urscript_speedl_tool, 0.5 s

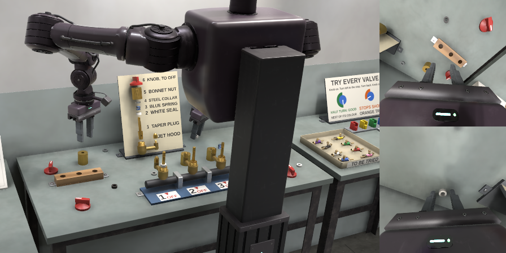R 81 882 1964, -17 98 10, -50 0 -87, 36. L -305 742 1588, 0 100 0, -51 0 -86, 37. Base. Camera 896, 2 40 92, 100 -6 0

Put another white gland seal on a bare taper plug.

speedl(in_tool([0.001, -0.002, 0.000, 0.00, 0.00, 0.00]), a=5) # right
rq_move(221) # right
speedl(in_tool([0.000, 0.000, 0.000, 0.00, 0.00, 0.00]), a=5) # left
rq_move(170) # left
set_base([0.000, 0.000, 0.000])
